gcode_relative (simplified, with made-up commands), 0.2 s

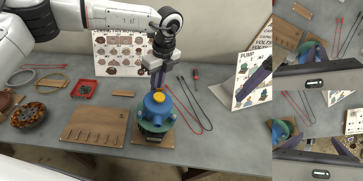R 441 -287 278, 0 0 -100, -11 -99 0, 128. L 505 31 185, 0 0 -100, 72 -69 0, 18. Base. Head 15 48. Camera 146 21 560, 65 17 -74, 26 -97 0

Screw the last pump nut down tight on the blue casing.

T2 G91 G1 X-2.3 Y1.5 Z0.2 A0.0 B-0.1 C17.1 S0.0
